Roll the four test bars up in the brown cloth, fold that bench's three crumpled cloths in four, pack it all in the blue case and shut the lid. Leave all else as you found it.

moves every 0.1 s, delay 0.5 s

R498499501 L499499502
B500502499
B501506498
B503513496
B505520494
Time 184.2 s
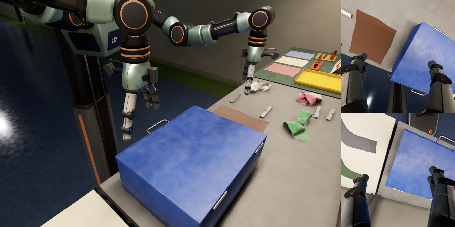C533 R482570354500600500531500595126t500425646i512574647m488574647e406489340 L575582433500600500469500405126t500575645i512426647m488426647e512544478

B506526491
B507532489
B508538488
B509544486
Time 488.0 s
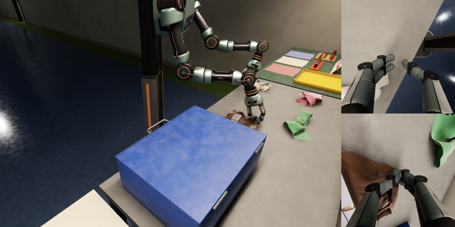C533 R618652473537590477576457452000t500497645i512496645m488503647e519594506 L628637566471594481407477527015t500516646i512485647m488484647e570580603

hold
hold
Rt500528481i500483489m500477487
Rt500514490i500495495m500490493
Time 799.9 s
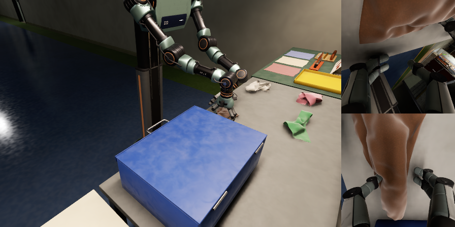C533 R571655479504600505580500440068t500457646i512542647m488542647e503578517 L562653518430570484462446425040t500529645i512472647m488472646e558579584

R497499500
hold
hold
hold
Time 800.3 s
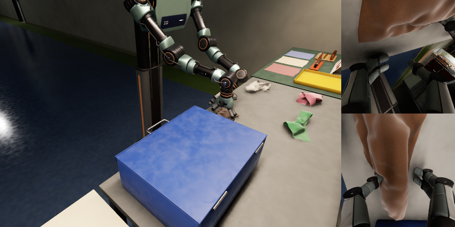C533 R571655479504600505580500440066t500458646i512541647m488541647e503578517 L562653518430570484462446425040t500529645i512472647m488472646e558579584

hold
hold
hold
R497495502 L508491508499502499500t500503500i500497500m500497500
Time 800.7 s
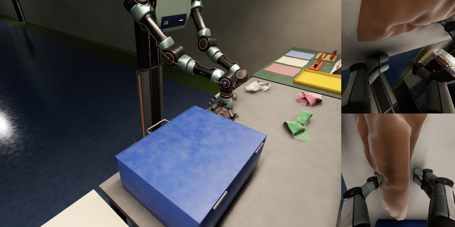C533 R571655479504600505580500440066t500458646i512541647m488541647e502578518 L562653518430570484462446425040t500529645i512472647m488472646e558579584

R495491504 L517483515497503498500t500511500i500489500m500489500
R495489504 L522480515493505495500t500512500i500487500m500487500
R497488503 L521481510490507494500m500490500
R499488501 L521481506489509493500t500505500
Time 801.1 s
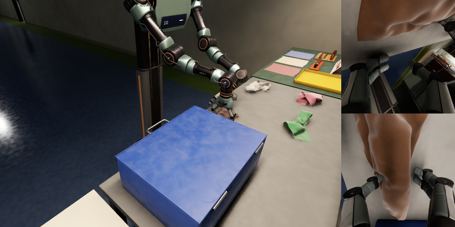C533 R571655479504600505580500440066t500458646i512541647m488541647e502578518 L562653518430570484462446425040t500529645i512472647m488472646e558579584

R499488501 L522481505489509492500
R499489500 L521483504489509492500
R498489500501500499500 L519485503489510492500
R498492500501500498500 L515489500490511492500
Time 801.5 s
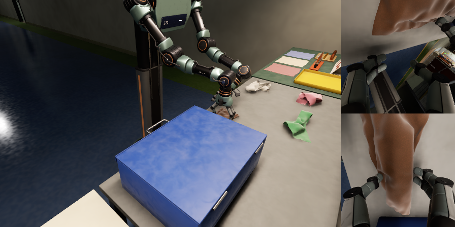C533 R570652480504600505580500440066t500458646i512541647m488541647e501580520 L570646522433572483456443431059t500539645i512462647m488462647e557583590

R497494499502500498500 L512493497491511492500
R497496498502500497500 L510497495492512491500
R497497498502500497500 L508498495493512491500
R497497499502500497500 L508498494493512491500
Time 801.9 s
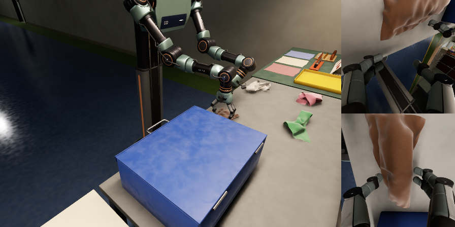C533 R569648480504600505580500440066t500458646i512541647m488541647e500580521 L579640524439576480441439447065t500542645i512459647m488459646e559583592

R497497499502500496500 L508498494493512491500
R497497498502501496500 L508499495493512491500
R497497498502501497500 L508499495493512491500
R497497498503500497500 L509499495493512491500
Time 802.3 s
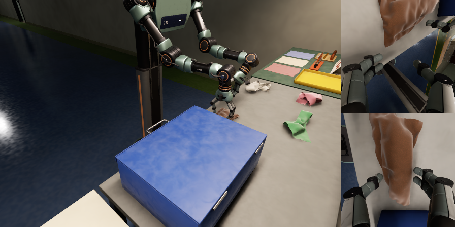C533 R569646479508599508580498440066t500458646i512541647m488541647e498582520 L585637523445581480426442467066t500542645i512459647m488459646e560582591

R497497498503500497500 L508498495493512491500
R497497498502500496500 L508499495493512491500
R497497499502500496500 L508498494492512491500
R497497499502500497500 L508498495492512491500
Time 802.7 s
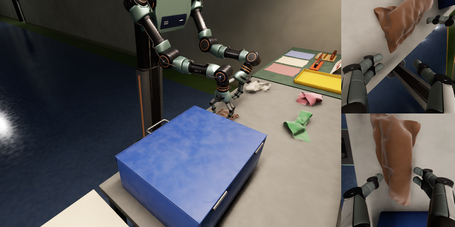C533 R568645479513599511579496439066t500458646i512541647m488541647e496583519 L589637520452586480415449487066t500542645i512459647m488459646e561580588

R498496498502500497500 L508498495493512491500
R497497498502500497500 L508499495493512491500
R497497498502500496500 L509499494492512490500
R497497498502500496500 L509499495492512490500
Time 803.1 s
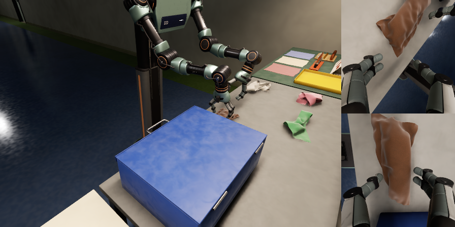C533 R567644478518597514579495439066t500458646i512541647m488541647e493584518 L593637518460589479408460507066t500542645i512459647m488459646e561580587

R498497498502500497500 L508499496493512491500
R497497499502500497500 L508499496493512491500
R498497499502500497500 L509499495493512491500
R497497499503500496500 L509499495493511491500
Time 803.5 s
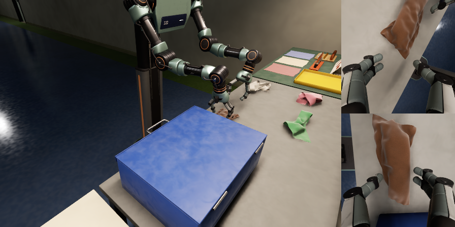C533 R567643477522596517579493439066t500458646i512541647m488541647e491585516 L597637515468591476407474527066t500542645i512459647m488459646e560580587

R497497498503500496500 L509499495493512491500
R497498498502500497500 L508499496492512491500
R498497499502500497500 L508498496493511492500
L504499498496507495500
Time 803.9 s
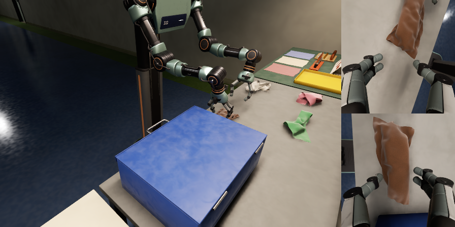C533 R566642476527594520579491439066t500458646i512541647m488541647e488586515 L601637512475592471411491545066t500542645i512459647m488459646e560580587

R499498500 L501499499
hold
hold
R499499501
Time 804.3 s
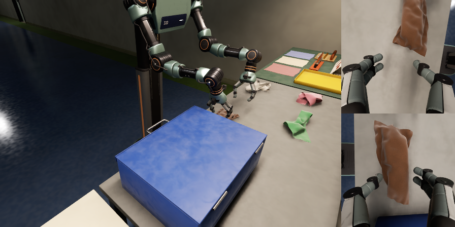C533 R565641475531592523578489439066t500458646i512541647m488541647e486586513 L605637510482592465420507560066t500542645i512459647m488459646e560580588

hold
B500499500
R500499502 B499498500
R502499502 B499497501
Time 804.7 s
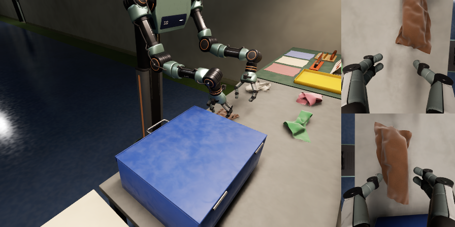C533 R565641475532592524578489438066t500458646i512541647m488541647e486586512 L606637509483592464423511563066t500542645i512459647m488459646e560580588

R502499503 B499495502
R503499503 B498493502
R504499504500501500500 B497492502
R505499504 B497491502
R506498506 B497489503
R507499506 B497488503
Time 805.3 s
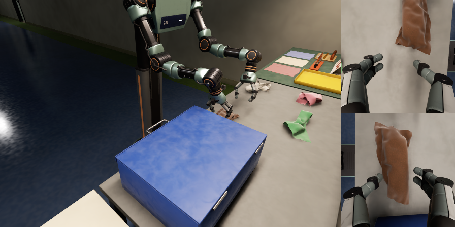C533 R565641475532592524578489439066t500458646i512541647m488541647e485586512 L605637509483592464423511563066t500542645i512459647m488459646e559580587

R508499505500501500500 B496487503
R509499505 B496486504
R509499507500501499500 B496485504
R509499507 B495485504
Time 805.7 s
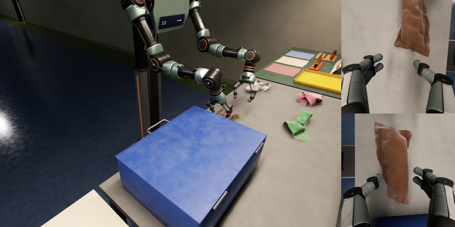C533 R565641475532592524578489438066t500458646i512541647m488541647e484586511 L603637508483592463423511563066t500542645i512459647m488459646e556580586

R509499507500501500500 B495484504
R509498507 B495484504
R509499508500501500500 B495483504
R510499507 B495484504
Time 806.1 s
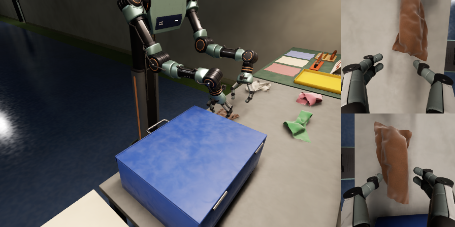C533 R565641475532592524578489439066t500458646i512541647m488541647e483585509 L599637506484592463422511562066t500542645i512459647m488459646e551580583

R510498507499501500500 B496484505
R509498507 B496485504
R510499507500501500500 B495484504
R508499506 B495485504
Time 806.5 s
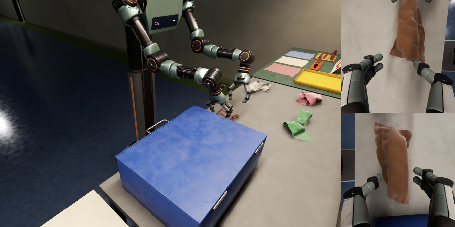C533 R565641475532591525578489438066t500458646i512541647m488541647e481583507 L594637504484592463421511561066t500542645i512459647m488459646e545580580

R507499506500501500500 B496487504
R507499506 B497488503
R507499505 B497489503
R506499504 B497490503
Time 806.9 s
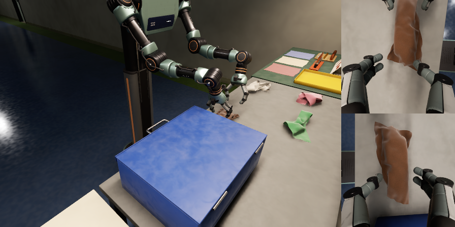C533 R565641474532592524578489439066t500458646i512541647m488541647e479582504 L589637501484592463421511560066t500542645i512459647m488459646e539580577

R504499504500501499500 B497491502
R503498504 B498493501
R502498504 B498495501
R502499502 B499496501
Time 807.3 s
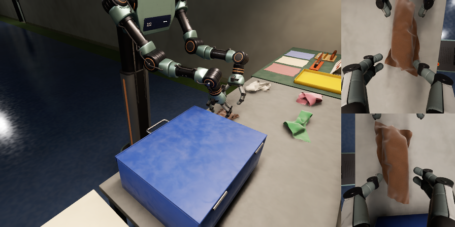C533 R565641474532592524578489438066t500458646i512541647m488541647e478580502 L585637499485592463420511559066t500542645i512459647m488459646e535580575

R502499502
hold
hold
hold
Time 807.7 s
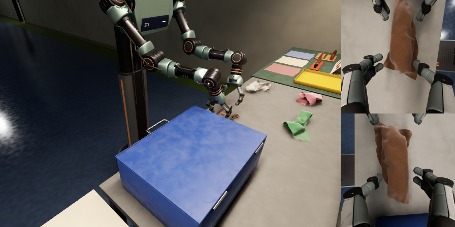C533 R564641474533591524578489438066t500458646i512541647m488541647e477580501 L583637498485592463420511559066t500542645i512459647m488459646e532580573

hold
hold
hold
R499502500t500497500i500503500m500503500 L498504499t500503500i500497500m500497500
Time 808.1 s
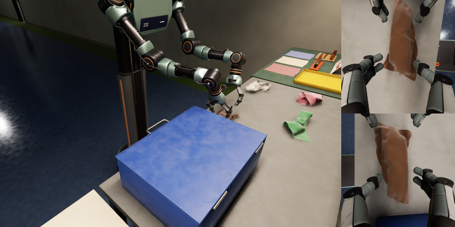C533 R565641474533591524578489438066t500458646i512541647m488541647e477579500 L582637497485592463420511558066t500542645i512459647m488459646e532580573

R499504499t500495500i500505500m500505500 L496509497t500506500i500494500m500494500
R498506499i500505500 L495511496t500505500i500495500
R498506499 L496510495
R498506500 L496510496
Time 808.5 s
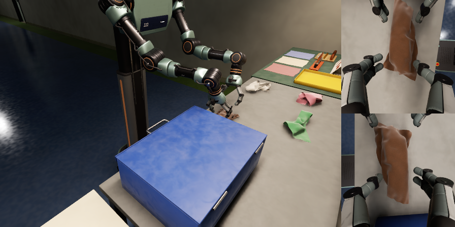C533 R565641474533591524578489438066t500458646i512541647m488541647e477579500 L582637497485592463420511558066t500542645i512459647m488459646e532580573

R498506500 L496511496
R498507500 L496511498
R499509500 L497511498
R499510500 L498512500
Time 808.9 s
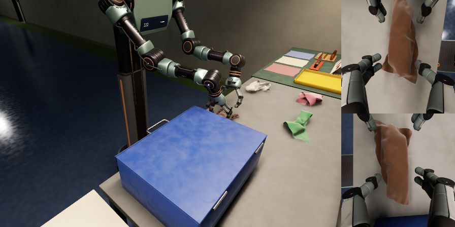C533 R565643474533591524578489438075t500453646i512545647m488545647e477579500 L581641496485592463420511558075t500547645i512454647m488455647e532580572

R499511500 L499512500
R498511500 L500512501
R499511500 L500511501
R499512501 L499512501
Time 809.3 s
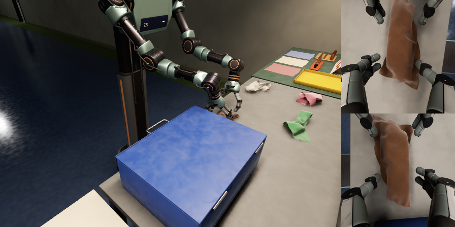C533 R564647473533591524578489438076t500453646i512546647m488546647e477579499 L580646494485592463420511558076t500547645i512454647m488454646e532579571

R499511501 L499511501
R499507501 L499506501
L499501501
hold
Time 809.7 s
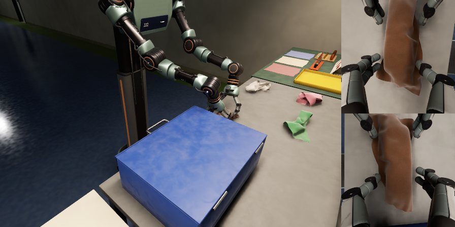C533 R564652473532591524578489438076t500453646i512546647m488546647e478577497 L580652494485592463420511559076t500547645i512454647m488454646e534577570

hold
hold
hold
Lt500501500
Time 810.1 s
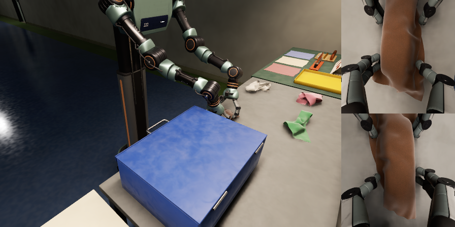C533 R565656473532591524578489438077t500452646i512546647m488546647e479576496 L580656494485592463420511558076t500547645i512454647m488454646e536576569

Rt500506500i500495500m500495500 Lt500495500i500505500m500505500
hold
Ri500495500 Li500505500m500505500
Rt500505500i500495500m500495500 Lt500495500i500505500m500505500
Rt500505500i500495500m500495500 Lt500495500i500505500m500505500
Ri500495500m500495500 Lt500495500i500505500m500505500
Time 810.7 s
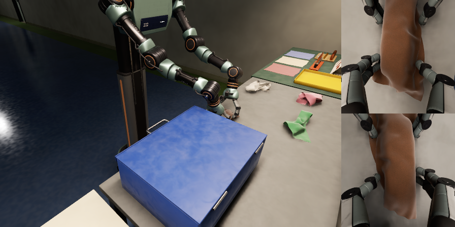C533 R565656473532591524578489438076t500452646i512545647m488545647e480576496 L580656494485592463420510558075t500547645i512455647m488454646e536576569

R498500501t500505500i500495500m500495500 Lt500495500i500505500m500505500
Rt500505500i500495500m500495500 Lt500495500i500505500m500505500
Rt500505500i500495500m500495500 Lt500495500i500505500m500505500
Rt500505500i500495500m500495500 Lt500495500i500505500m500505500
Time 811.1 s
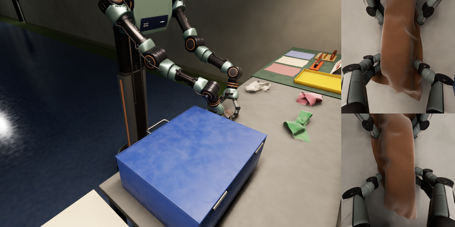C533 R565656473532591524578489438065t500458645i512540647m488540647e480576496 L580656494485592463420510558064t500541645i512460647m488460646e536576569

Rt500505500i500495500m500494500 Lt500495500i500505500m500505500
Rt500505500i500495500 Lt500495500i500505500m500505500
Rt500505500i500494499m500494499 Lt500495500i500506500m500505500
Rt500505500i500494499m500494499 Lt500495500i500506500m500505500
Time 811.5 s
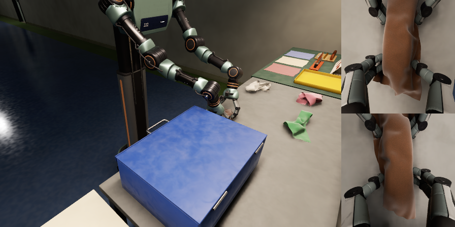C533 R565656473533591524578489438057t500462645i512536647m488536647e479576496 L580656494485592463420511558055t500536645i512464647m488464647e536576569

Rt500505500m500494499 Lt500495500i500506500m500505500
Rt500505500i500495500m500495500 Lt500495500i500506500m500505500
Rt500505500i500495500m500495500 Lt500495500i500506499m500506500
Rt500505500m500495500 Lt500499500i500507499
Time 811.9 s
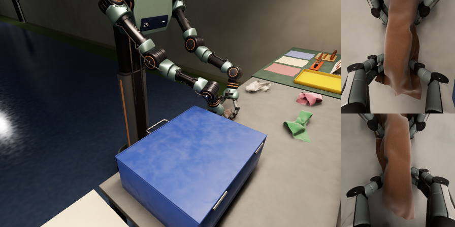C533 R564656473532591524578489438048t500467645i512532647m488532647e479576496 L580656494485592463420511558046t500531645i512468647m488468647e536576569

Rt500506500i500494500m500494500 Lm500507499
Rt500501500 Li500507499m500507499
Ri500493499m500493499 Li500507499m500507499
Rt500501499i500493499m500498499 Lt500498499i500507499m500507499
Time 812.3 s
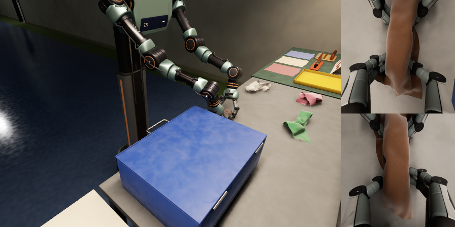C533 R564656473532591524578489438041t500470646i512529647m488529647e479576496 L580656494485592463420511558041t500528646i512470648m488470647e536576569

Ri500493499 Li500507499m500507499
Rt500502499i500493499 Lt500498499i500507499m500507499
Rt500511497i500491497m500491497 Lt500499499i500507499m500507499
Rt500521493i500483494m500483495 Li500507499m500507499
Rt500530489i500477492m500477493 Lt500499500i500507499m500507499
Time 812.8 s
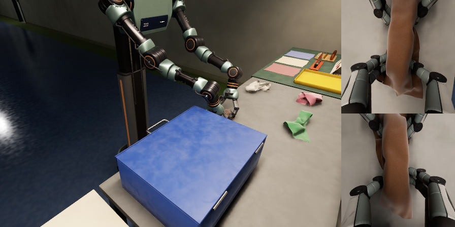C533 R564656473533591524578489438041t500469646i512528647m488527648e479576496 L580656494485592463420511558041t500531646i512473648m488473647e536576569

Rt500529489 Lt500499500i500507499m500507499
Lt500499500i500503499m500502499
Lt500488498i500510497m500510497
Lt500478494i500517494m500517494
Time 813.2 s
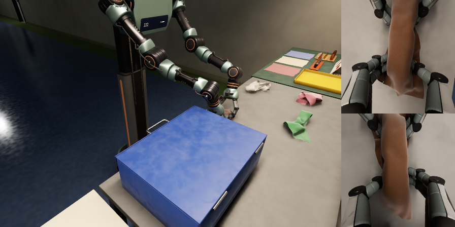C533 R564656473532591524578489438040t500470645i512527647m488527647e479576496 L580656494485592463419511558041t500534646i512476648m488476647e536576569

Lt500470490i500524491m500523491
hold
hold
hold
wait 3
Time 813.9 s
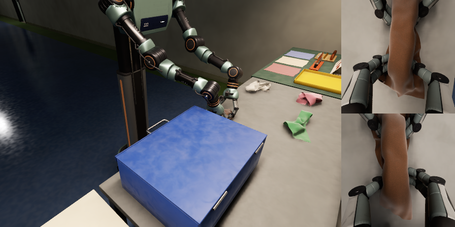C533 R564656473532591524578489438040t500470645i512527647m488527647e479576496 L580656494485592463419511558039t500533645i512476647m488477647e536576569

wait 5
R500496501 L499496501
R500493501 L500492502
R502489501499500499500 L501489501499500498500
R503485501498500498500 L503485501498500497500
R504482500497500496500m500477492 L504482501497500496500
R505481500497500495500 L505481500496500495500
R507480498495500493500 L508480499495500494500
R510481496494501492500 L510482497494500493500
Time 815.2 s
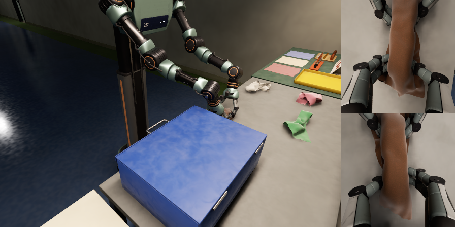C533 R565655473532592524578489438040t500470645i512527647m488527647e479577497 L580655494485592463420511558039t500533645i512477647m488478647e534577570

R512484494493501490500 L513485495492500490500
R514486492491500488500 L515487493491500488500
R515488491490500487500 L516488492490500487500
R516488490490500487500 L516487491490500487500m500521492
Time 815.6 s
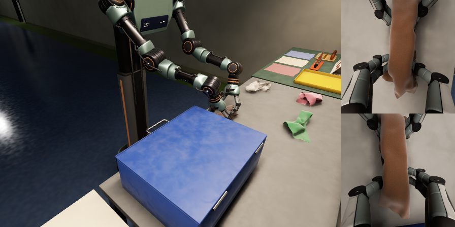C533 R568648473538590520577480439040t500470645i512527647m488527647e477579500 L583648493492590458421520558039t500533645i512477647m488478647e531580572

R516488491490500487500 L516488491490500487500
R515489491491500487500 L515489492491500488500
R509492495494500491500 L509492496494500492500
hold
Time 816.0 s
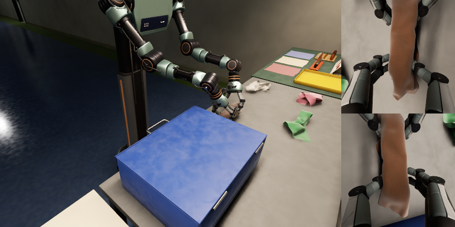C533 R574643469552585509572462443039t500470645i512526647m488526647e475582504 L590644490505585447425538554036t500532645i512478647m488479646e528583575

hold
hold
hold
hold
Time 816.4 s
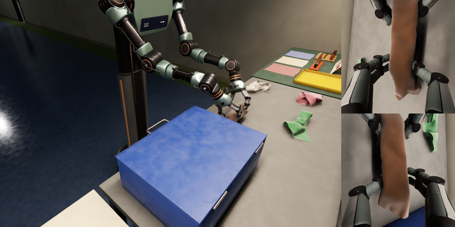C533 R581640465565576500565444448039t500470645i512526647m488526646e474582505 L597640486518576438432555548036t500532645i512478647m488480646e527584576

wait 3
R500504499499501499500 L500504500499500498500
R502512498498501497500 L502512498498500497500
R501515498498500497500 L502515499498500498500
R500512500 L500512500
R496509503501500501500 L496510504501500501500
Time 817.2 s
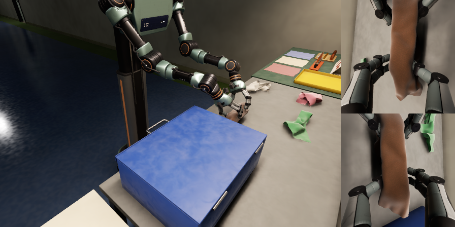C533 R581640465566576499565444449039t500470645i512526647m488526647e474583505 L597640486518576437433556548036t500532645i512478647m488480646e527584576

R492507506502500503500 L492507507502500503500m500520492
R489504508503500505500 L489505508504500504500
R487504509504500506500 L488505509505500505500
R487502508505500507500m500478493 L487503509505500507500
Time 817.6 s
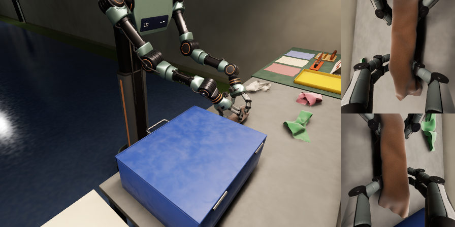C533 R582647464568574498563441450039t500470645i512526647m488526646e475581503 L598647485520574436434559547035t500532645i512478647m488481646e529583576

R487502508506500508500 L487502509506500507500
R487500508506500508500 L487501508506500508500
R487500508506500508500 L487501508506500508500i500523492
R487500508506500508500 L487501508506500508500t500473491
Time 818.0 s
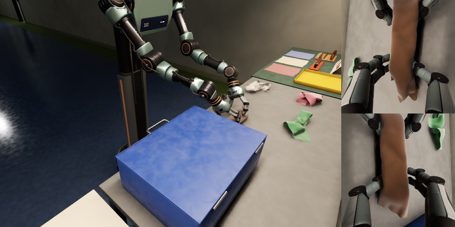C533 R579650467563578501566447447039t500470645i512526647m488526646e475582503 L595650487516578439431553549034t500531645i512478647m488482646e529583576

R488499507506500508500 L488500507506500508500
R489499506506500509500 L489500507507501508500
R490499506506500508500 L490500506506501508500
R490500506506500508500 L490501506506500508500
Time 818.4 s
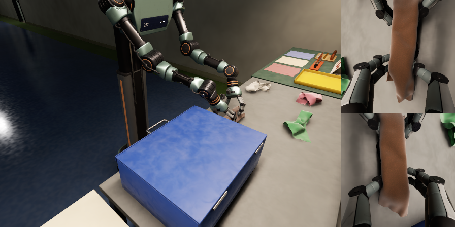C533 R574652470554584508571460443039t500470645i512526647m488526647e475582503 L590652491507584446425540553033t500531645i512478647m488483646e529583576

R490500506506500507500 L491500507506500507500
R493499504503500505500 L493500505504500504500
R496498502501500502500
R498497501
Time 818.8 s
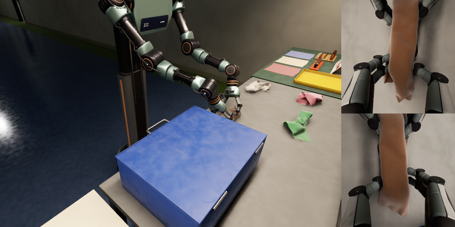C533 R570653473544589515575473440039t500470645i512526647m488526647e476580501 L585653493497588453422527556033t500531645i512478647m488483646e531581574

hold
hold
hold
hold
